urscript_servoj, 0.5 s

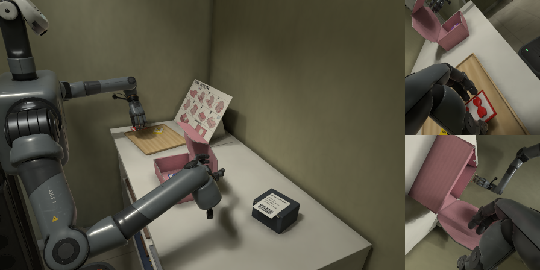R joints 3 40 4 109 111 -61 -148, 581 -206 165, 87 47 -15, -48 88 -2, 50, tips 17 13 124, 27 80 125, 6 80 124, -16 80 121. L joints 3 69 1 86 106 -87 -82, 453 481 69, 0 0 -100, -19 98 0, 46, tips 17 -14 123, 26 -77 124, 6 -76 124, -15 -74 120. Torso joints 632. Base. Camera 180 -947 681, 39 82 -42, 91 -42 3
servoj([0.0501, 0.6971, 0.0641, 1.8995, 1.9412, -1.0566, -2.5909]) # right
rq_move(121) # right
set_thumb([0.017, 0.013, 0.124]) # right
set_index([0.027, 0.080, 0.125]) # right
set_middle([0.006, 0.080, 0.124]) # right
set_ring([-0.016, 0.080, 0.121]) # right
servoj([0.0576, 1.2074, 0.0165, 1.5062, 1.8441, -1.5246, -1.4343]) # left
rq_move(132) # left
set_thumb([0.017, -0.014, 0.123]) # left
set_index([0.026, -0.077, 0.124]) # left
set_middle([0.006, -0.076, 0.124]) # left
set_ring([-0.015, -0.074, 0.120]) # left
set_torso([0.632])
set_base([0.000, 0.000, 0.0000])

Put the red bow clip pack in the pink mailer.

servoj([0.0507, 0.6969, 0.0638, 1.8984, 1.9412, -1.0568, -2.5913]) # right
rq_move(122) # right
set_index([0.027, 0.079, 0.125]) # right
set_middle([0.006, 0.080, 0.125]) # right
servoj([-0.0628, 1.2090, 0.0617, 1.7774, 1.7785, -1.3109, -1.0812]) # left
rq_move(172) # left
set_thumb([0.018, -0.030, 0.121]) # left
set_index([0.025, -0.069, 0.123]) # left
set_middle([0.006, -0.070, 0.123]) # left
set_ring([-0.015, -0.072, 0.120]) # left
set_base([0.000, 0.000, 0.0001])
